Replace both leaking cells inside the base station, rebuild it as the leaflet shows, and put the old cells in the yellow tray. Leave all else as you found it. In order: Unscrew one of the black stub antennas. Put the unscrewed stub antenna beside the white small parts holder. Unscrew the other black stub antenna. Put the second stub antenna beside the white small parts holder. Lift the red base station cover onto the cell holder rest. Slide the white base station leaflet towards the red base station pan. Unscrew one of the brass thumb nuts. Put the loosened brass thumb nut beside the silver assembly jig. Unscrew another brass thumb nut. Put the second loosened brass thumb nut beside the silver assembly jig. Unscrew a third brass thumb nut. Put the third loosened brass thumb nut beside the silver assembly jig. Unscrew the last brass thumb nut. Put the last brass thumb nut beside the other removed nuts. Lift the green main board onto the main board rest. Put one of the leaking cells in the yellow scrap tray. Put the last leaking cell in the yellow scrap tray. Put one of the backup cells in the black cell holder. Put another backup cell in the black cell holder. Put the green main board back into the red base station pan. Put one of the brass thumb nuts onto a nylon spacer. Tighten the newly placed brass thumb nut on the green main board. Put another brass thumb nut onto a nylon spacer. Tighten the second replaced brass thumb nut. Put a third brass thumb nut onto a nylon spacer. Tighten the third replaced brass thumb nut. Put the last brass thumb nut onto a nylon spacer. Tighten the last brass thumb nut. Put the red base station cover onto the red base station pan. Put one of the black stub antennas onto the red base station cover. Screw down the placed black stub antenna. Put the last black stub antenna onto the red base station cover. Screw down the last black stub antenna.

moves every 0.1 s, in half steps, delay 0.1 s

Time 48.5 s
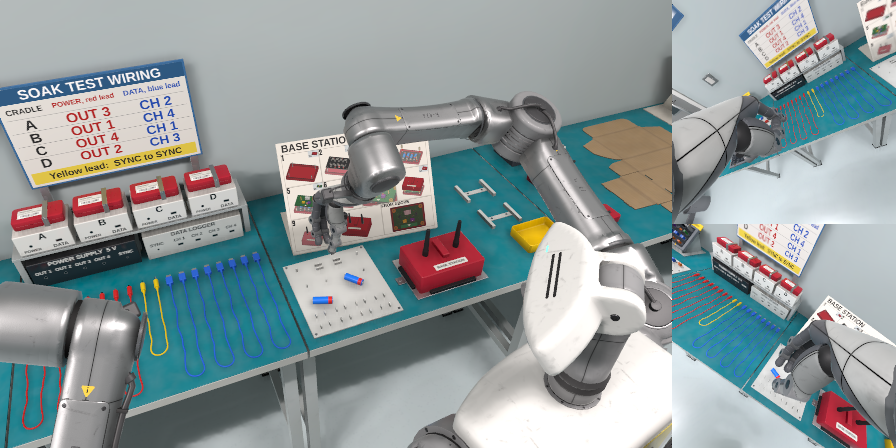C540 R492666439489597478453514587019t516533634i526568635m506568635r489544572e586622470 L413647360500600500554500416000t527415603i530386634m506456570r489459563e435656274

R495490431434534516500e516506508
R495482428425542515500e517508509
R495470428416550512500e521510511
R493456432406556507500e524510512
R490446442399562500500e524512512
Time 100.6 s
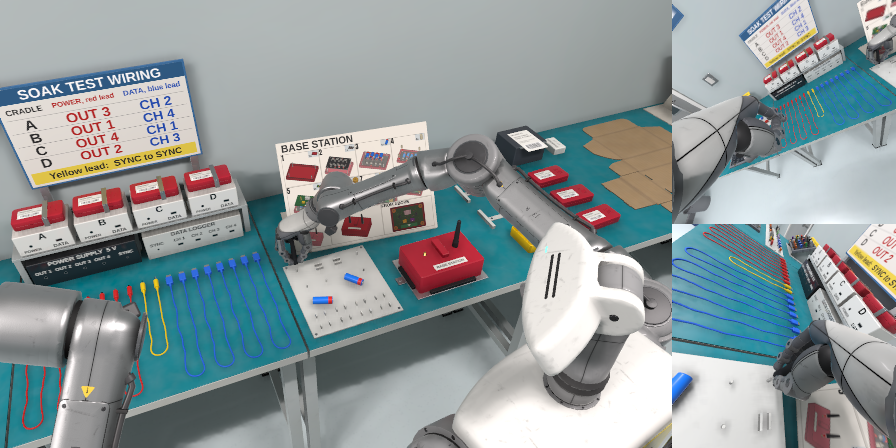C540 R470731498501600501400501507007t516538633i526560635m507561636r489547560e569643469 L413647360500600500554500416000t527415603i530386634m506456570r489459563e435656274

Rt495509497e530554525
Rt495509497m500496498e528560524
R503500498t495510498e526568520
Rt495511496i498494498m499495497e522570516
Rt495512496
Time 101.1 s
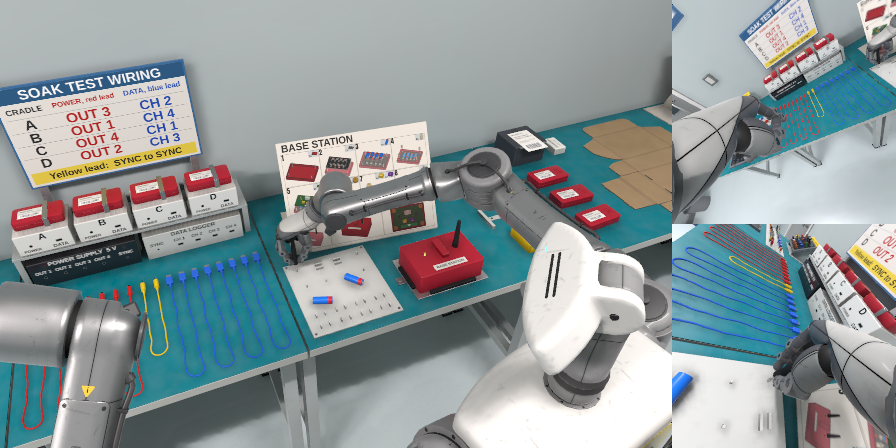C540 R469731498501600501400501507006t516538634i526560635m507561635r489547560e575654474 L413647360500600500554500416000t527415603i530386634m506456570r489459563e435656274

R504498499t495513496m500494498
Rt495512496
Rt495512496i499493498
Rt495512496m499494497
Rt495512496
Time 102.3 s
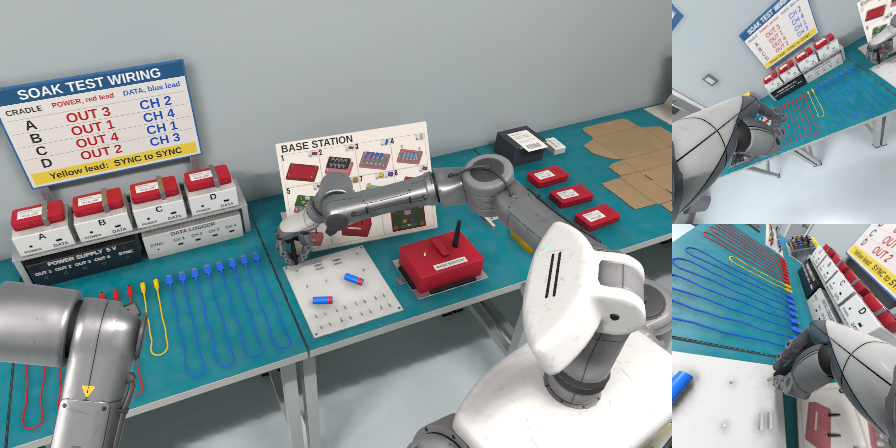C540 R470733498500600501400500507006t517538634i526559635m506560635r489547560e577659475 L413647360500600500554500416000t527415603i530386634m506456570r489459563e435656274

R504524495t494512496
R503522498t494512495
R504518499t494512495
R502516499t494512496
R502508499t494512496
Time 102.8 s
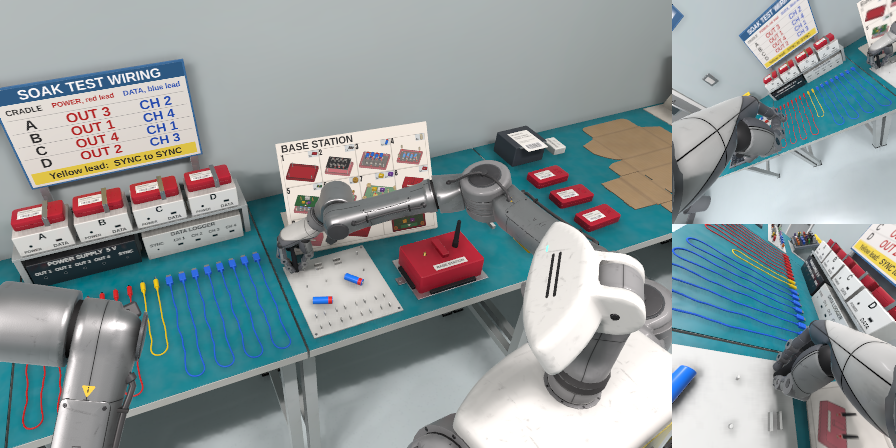C540 R470738497500600500400500507006t516537633i526559635m506560635r489547560e577663475 L413647360500600500554500416000t527415603i530386634m506456570r489459563e435656274

Rt494513496
Rt494514496i498495498m500496499
Rt494514496
Rt496509498i499497499m500498499
Rt499502499i500499499m500499499
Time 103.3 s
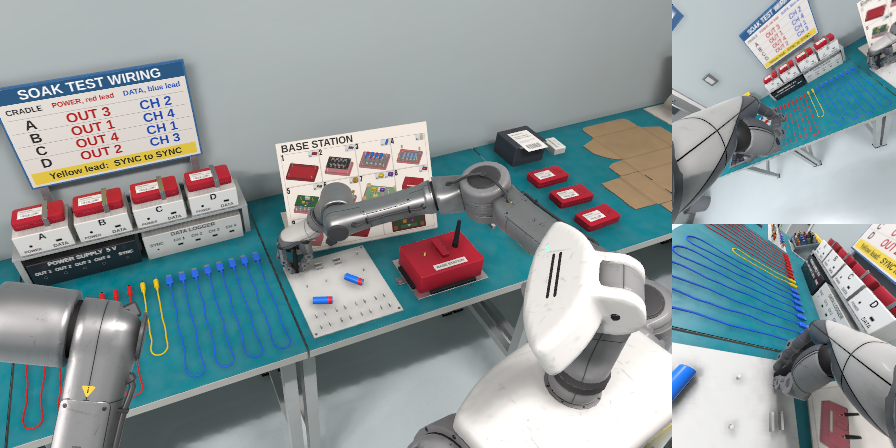C540 R470739497500600501400500507006t516537634i526559635m506559635r489547560e577663474 L413647360500600500554500416000t527415603i530386634m506456570r489459563e435656274

R503498500t500500499i501500500m500500499
Rt500499499i500501500m500501500
R503488498i500501500m500501500
R503464498t500499500i500501500m500502500
R504438499t499497500i500504500m500504500
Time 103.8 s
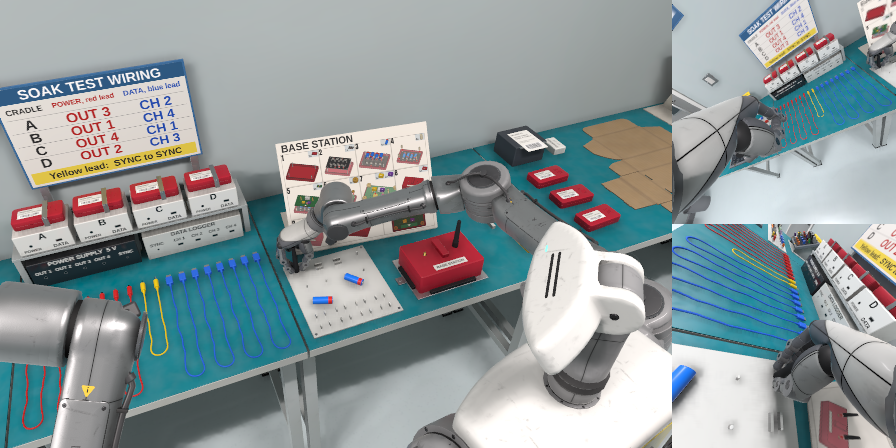C540 R470736497500600500400500507010t516535633i526560635m506561635r489547560e577662475 L412647360500600500554500416000t527415603i530386634m506456570r489459563e435656274

R504414499i500504500m500505500
R503402498i500504500r500499502
R504398499i500505500m500504500r500498505e502444496
R517404499499508498500r500497507
R551420504500526500500t500501501r500498507
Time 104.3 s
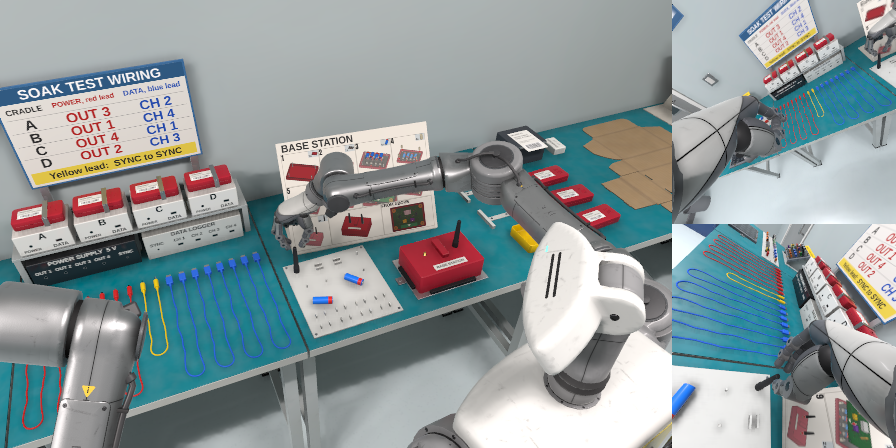C540 R471713497500600501400500509019t516532633i526567635m507568635r489545565e581648475 L412647360500600500554500416000t527415603i530386634m506456570r489459563e435656274

R583444506500542500500r500499505
R609470507498554501500i499500500r500500503
R617486508498560501500r500500502
R620494508499562498500
R620494508499564498500
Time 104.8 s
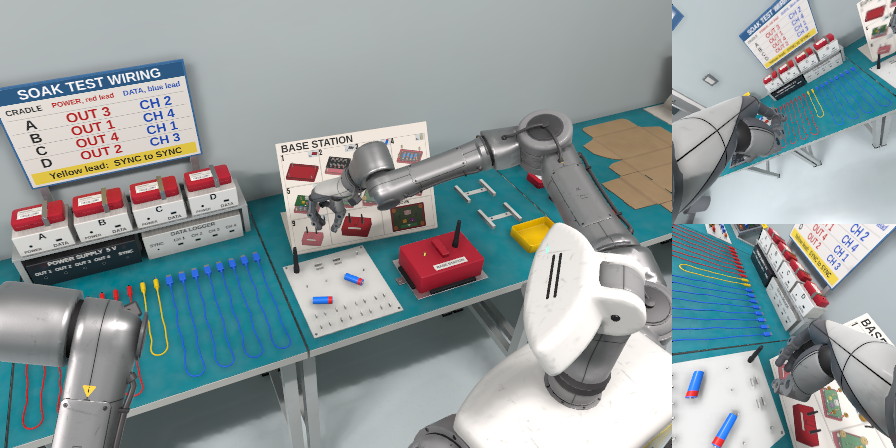C540 R497704499500600501416499554019t516533634i525568635m507568635r489544571e606635479 L413647360500600500554500416000t527415603i530386634m506456570r489459563e435656274

R620496508499564498500e581482500
R621496510499564498500e573482496
R621494510499562498500e565482493
R621494510499562498500
R621494510499564498500
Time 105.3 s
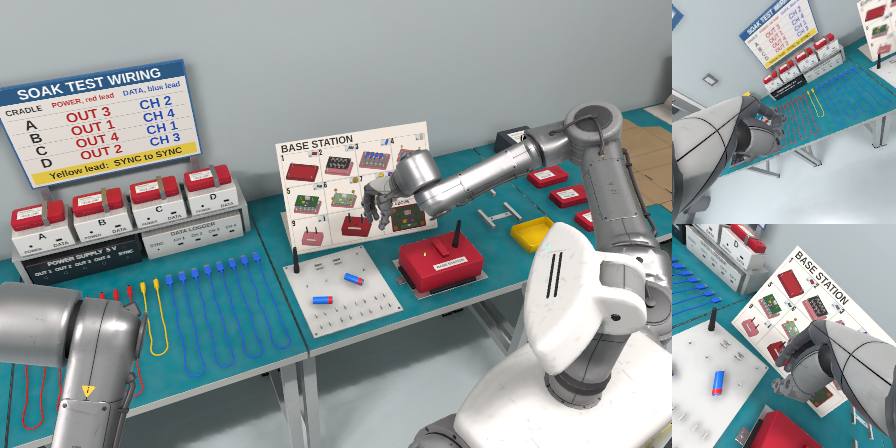C540 R528703501498600500458499591019t516533634i525568635m507568635r489544571e627631478 L413647360500600500554500416000t527415603i530386634m506456570r489459563e435656274

R621494510499564496500
R621494510499564496500
R623494508499564496500e549486485
R623494508498564497500e549486482
R615502507498560497500e543492484
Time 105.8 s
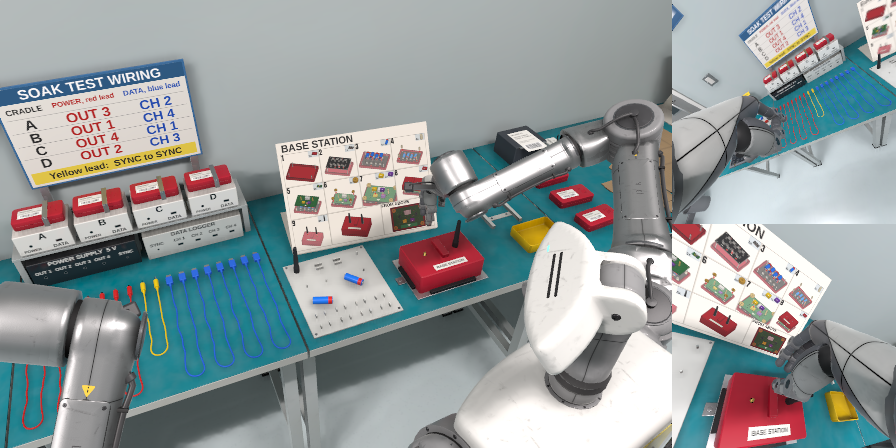C540 R559701504498600500514500599019t516533634i525568635m507568635r489544571e643628473 L413647360500600500554500416000t527415603i530386634m506456570r489459563e435656274

R592528507499548496500
R565554505499534496500
R535576503500518497500
R513580500499506498500
R503566500
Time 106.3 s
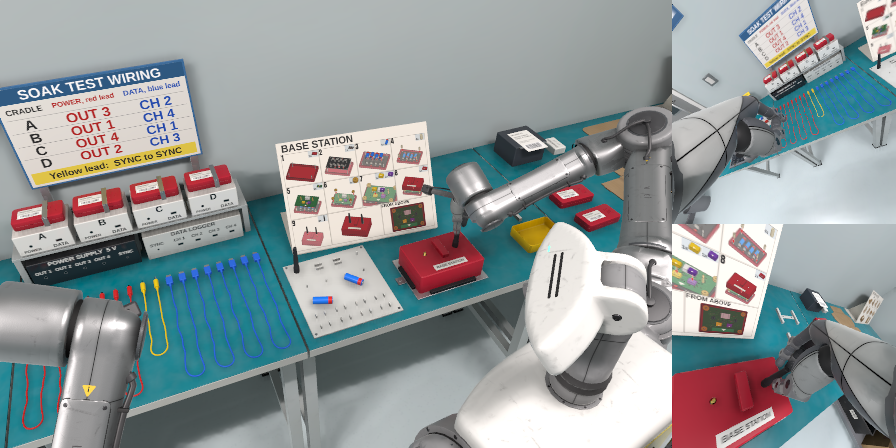C540 R573715505500600500540500592019t516533634i525568635m507568635r489544571e647634474 L413647360500600500554500416000t527415603i530386634m506456570r489459563e435656274

R502548499e483520511
R503536498
R503526498
R502514499
hold
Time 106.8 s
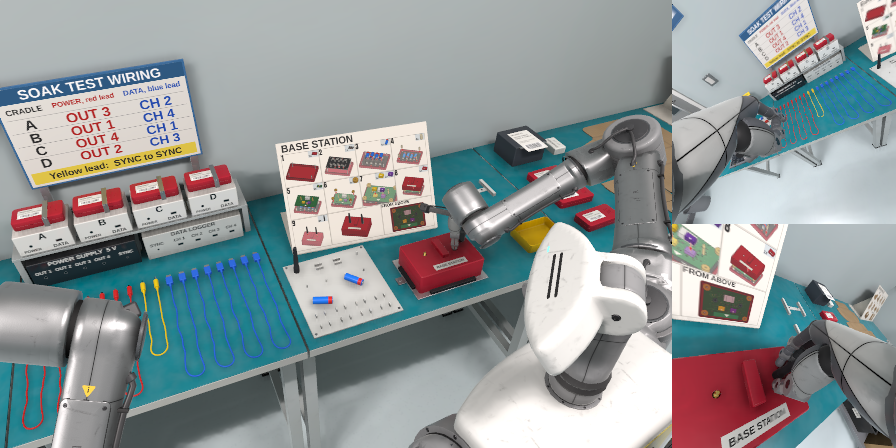C540 R573724505500600500540500592019t516533634i525568635m507568635r489544571e645638476 L413647360500600500554500416000t527415603i530386634m506456570r489459563e435656274

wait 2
Rt500503500i500499500m500499500
R500498500t501505500i500496500m500496500
Rt501505500
Rt501505500i500496500m500496500
Rt500499500i500496501m500496501
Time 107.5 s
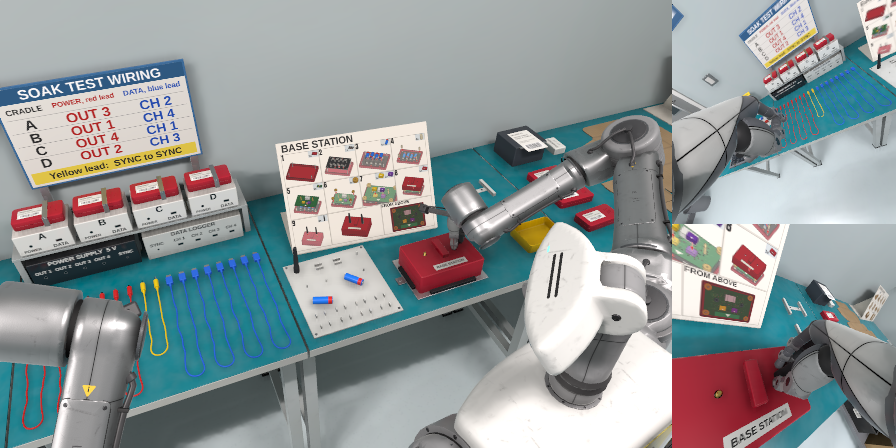C540 R572724505500600500539500592011t516537635i525564635m506564635r489544571e645638476 L413647360500600500554500416000t527415603i530386634m506456570r489459563e435656274

R503498500500498500500i500496500m500496500
Rt500503499i500499499m500500499
R502500499500496500500t502514496i499496497m500496497r500500499
R502500499501486502500t503525491i498491496m500492495r500500497
R503498500501476502500t503529488i497487495m499488494
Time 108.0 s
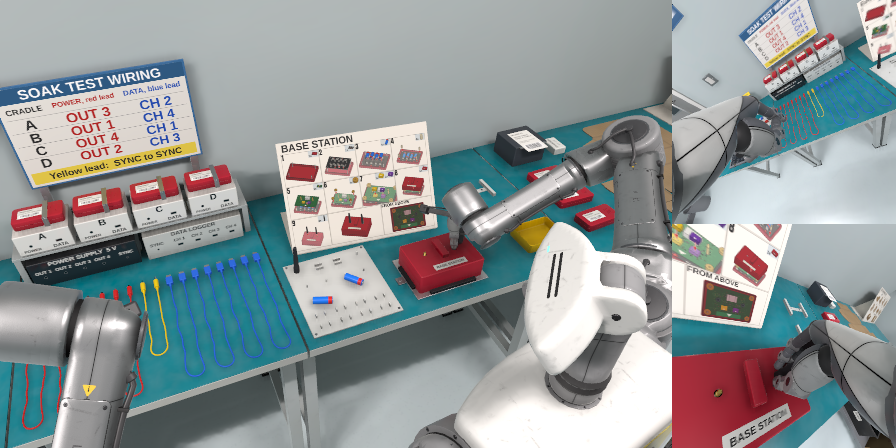C540 R572724505500600500535500594007t517538634i525562634m507562634r489544570e646638476 L413647360500600500554500416000t527415603i530386634m506456570r489459563e435656274

R503498500500470500500t503528489r500500497
R504498502500468500500t503527489i498489496r500500497
R504498502500468500500t502527489r500500497
R504498502501468502500t502527489r500500497
R504498502501468502500t502527488r500501497e530494487
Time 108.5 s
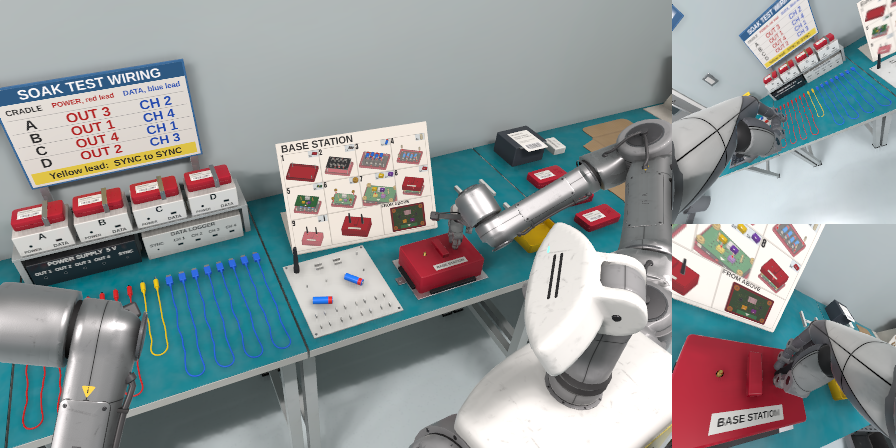C540 R572724504501600500511500599005t517540634i525561635m505561634r489544565e652639474 L413647360500600500554500416000t527415603i530386634m506456570r489459563e435656274

R504498502501468502500t502526488r500501497
R502498503500468500500t502526488i498488495m501490495r500501497
R502498503500470500500t501525489r500501498
R501498502501480502500t501526489
R501496502500490503500t501526489m500491496r499501499
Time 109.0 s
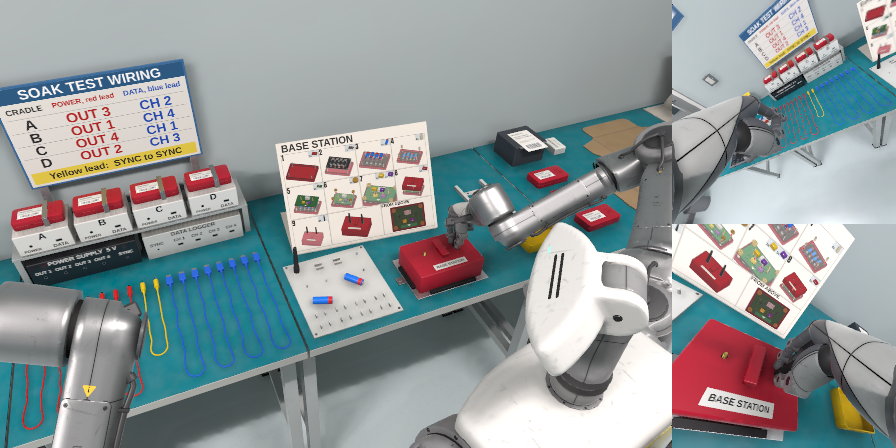C540 R573724504501600500484500599004t517540634i526561635m506560634r489545561e659639470 L413647360500600500554500416000t527415603i530386634m506456570r489459563e435656274

Rt501526489
Rt501526489
R498498501500498500500t501524490i497489495m500492496
R498498501500488500500t500521492i497490496m500494497
R498498501501474502500t500519493i497491497m500495498
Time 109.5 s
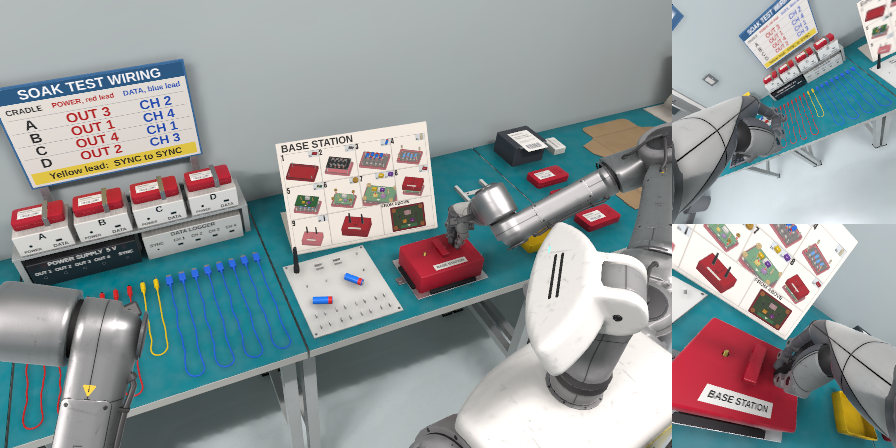C540 R573724504501600500479500598005t517540634i526562635m506560634r488546560e661639469 L413647360500600500554500416000t527415603i530386634m506456570r489459563e435656274

R500498503501454502500t500518493i498491497m500496498
R501498502498434501500t499517494i498492497
R501498502498414501500t499517494e533486474
R500498500498402501500t499516494
R500498500500416503500t499516495i499494498m500496499
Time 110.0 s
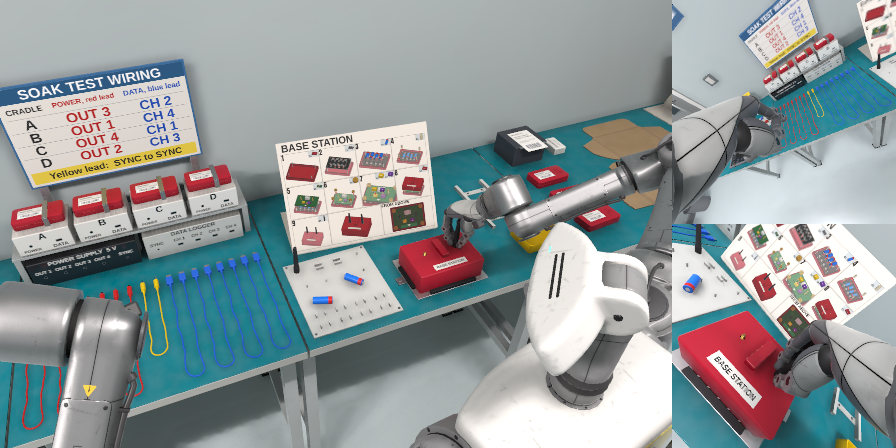C540 R573724505501600499426502567006t517539634i525561635m506561634r488546560e668636464 L413647360500600500554500416000t527415603i530386634m506456570r489459563e435656274

R500498500500438503500t499516495
R500498500501450502500t499516495
R498498501501452502500t499515495
R500498503500452500500t498515495e466474511
R500498503500450500500t498515495e481508515
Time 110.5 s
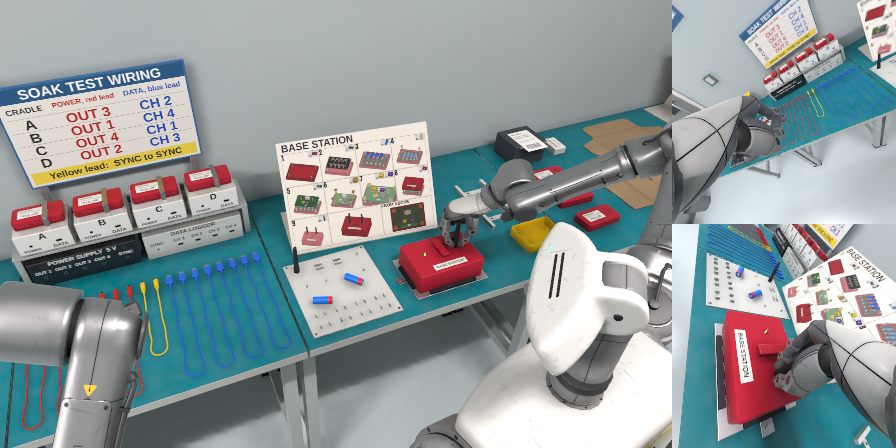C540 R573724505500600500403500524005t517539634i526562635m506561634r488546560e664628464 L413647360500600500554500416000t527415603i530386634m506456570r489459563e435656274

R498500501500448500500t498515495m500497499e493538518
R499498498500446500500t498515495e498552520
R500498500499436498500t498515495
R499500498499416498500t498515494m500497498
R498500497497400500500t498514495e435542543
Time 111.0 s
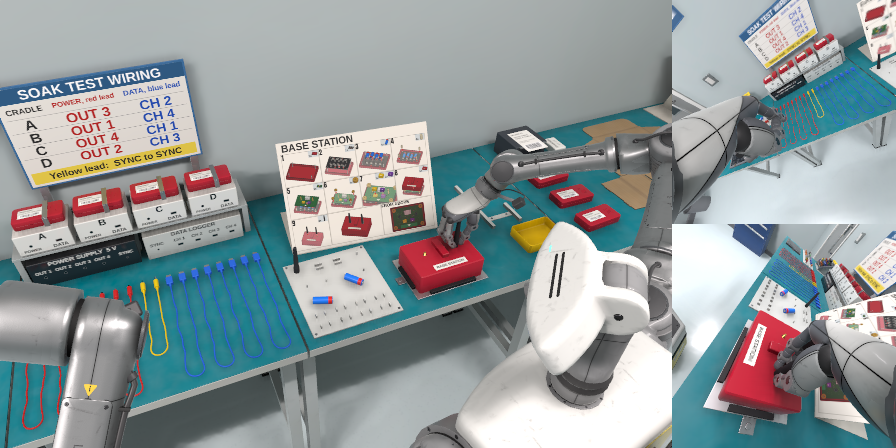C540 R573724505501600501405501468005t517540634i526562635m506561635r488546560e661639469 L413647360500600500554500416000t527415603i530386634m506456570r489459563e435656274

R498498497497392500500t498514495
R498498497497390500500t498515495
R498498497499392498500t497515495e404532539
R499498496499392498500t497515495
R499498496499392498500t497515495e406518525
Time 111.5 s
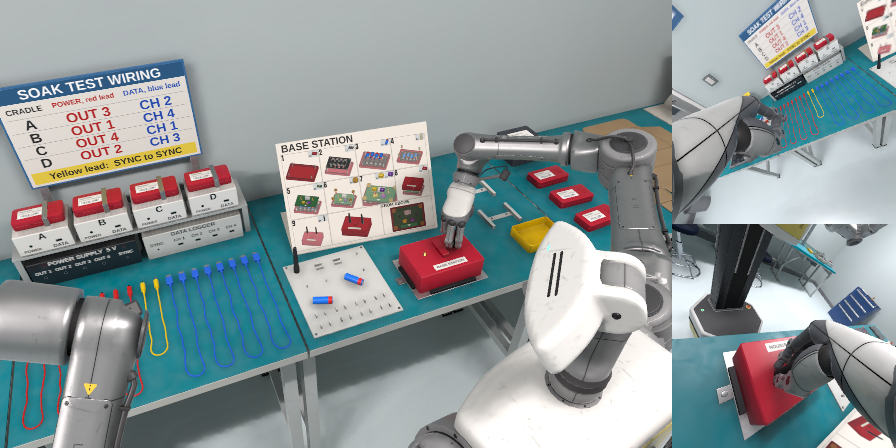C540 R573724505499600500472500404006t517540634i526562635m506561634r488546560e641647479 L413647360500600500554500416000t527415603i530386634m506456570r489459563e435656274

R499500496500390497500t497515495e408504518
R499498496500390497500t497515495
R500498497500400497500t497515495e442504507
R500500497500420497500t497515495
R500498497500446497500t497515495
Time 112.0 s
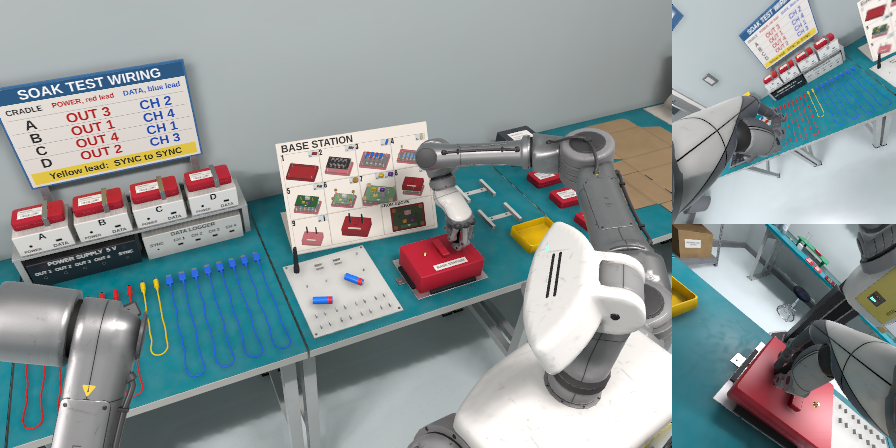C540 R572724505499600500557500418005t517540634i526562635m506561634r488546560e625648482 L413647360500600500554500416000t527415603i530386634m506456570r489459563e435657274

R502498496500472497500t497514495
Rt496514495
Rt496514495
Rt496514495m500497499
Rt498508497i499496498m500498499
Rt500501500i500499500m500499500
R503500498500504500500t500499500i500501500m500501500
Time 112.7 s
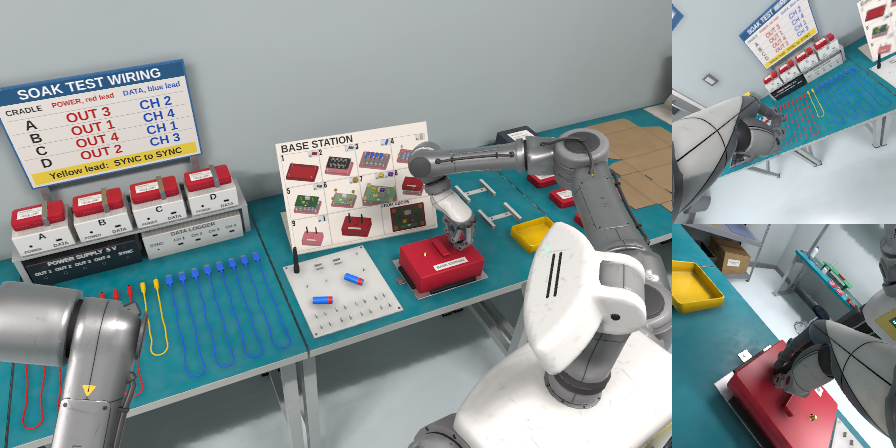C540 R572724505500600500566500425007t517539634i526562635m506562634r488546560e624648482 L413647360500600500554500416000t527415603i530386634m506456570r489459563e435657274

R502500499500512500500
R502500499500534500500t500500499i500501500m500502500e502498499
R503500500501572502500t500499500i500501500
R504498499501600502500t500497500i500503500m500503500e540498497
R504498499500612500500i499503500m500502500
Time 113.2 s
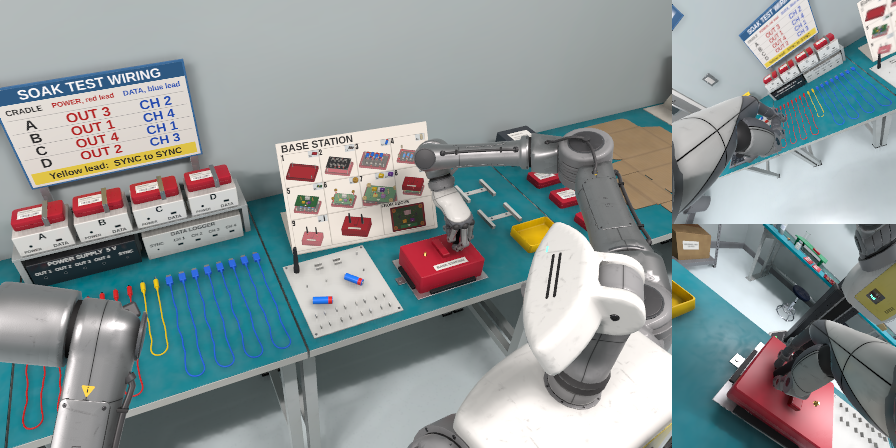C540 R572724505501600501526500403012t516536634i526565635m506564635r488546560e629648481 L412647360500600500554500416000t527415603i530386634m506456570r489459563e435657274

R504498499498614501500i500502500e570490486
R504498499500614503500t500499500m500501500r500499503
R504496499500612503500r501498506e588478473
R504498499500612503500m500502501r501497507
R503498500501614502500m500502501r500499505e586468461
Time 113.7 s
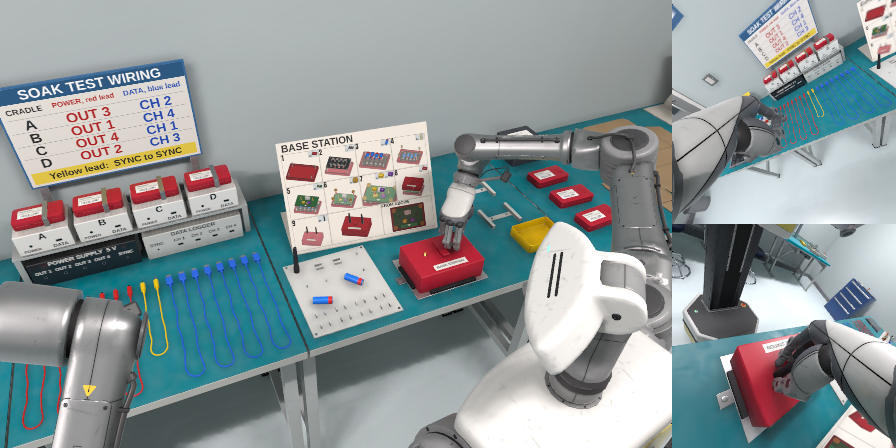C540 R573724505501600500432501427015t516534634i526567635m506565634r489544566e649643475 L413647360500600500554500416000t527415603i530386634m506456570r489459563e435656274

R503500500501614502500m500502501r500500503
R503502500502604503500m500502501e558456460
R502500499502582503500
R500498497502566503500
R502498499502558503500
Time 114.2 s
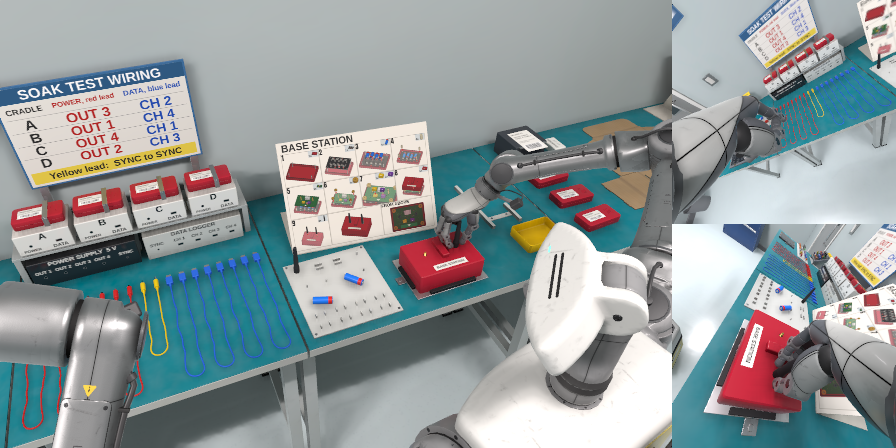C540 R573724505501600499400501501017t516534634i526567635m507568636r489544569e663633466 L413647360500600500554500416000t527415603i530386634m506456570r489459563e435656274

R503498498501556502500m500499500r500500501
R501498494501554502500e521506488
R499498493501552502500r500500502e532536493
R502500496501552502500e535554496
R502500499503558500500e528558501
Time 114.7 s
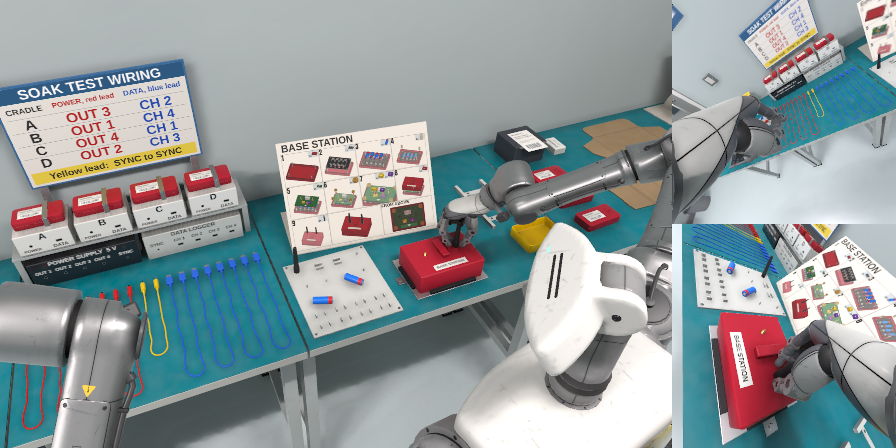C540 R573724505501600499412502548017t516534634i526567635m507567636r489544571e669636463 L413647360500600500554500416000t527415603i530386634m506456570r489459563e435656274

R502500499503580500500
R499498498504602502500
R499496498504612502500
R499498498503614500500
R500498500502612499500
